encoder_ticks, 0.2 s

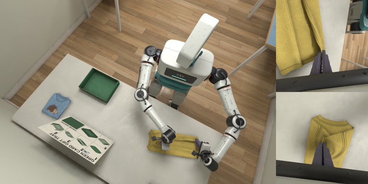R joints 82 -5 -81 53 -108 87 132, 567 59 39, 13 4 -99, -96 -26 -14, 3. L joints 84 38 -93 57 -73 110 -57, 452 304 34, -54 -11 -83, -82 -16 55, 3. Torso joints 281. Base. Camera 679 -119 1196, -35 -11 -93, -36 93 3
2977,1987,1131,2648,820,3037,3548,3,2998,2475,990,2698,1222,3299,1400,3,281,0,0,2048

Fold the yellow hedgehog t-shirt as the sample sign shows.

2978,1983,1131,2642,820,3036,3545,14,2997,2468,989,2682,1223,3305,1390,14,281,0,0,2048
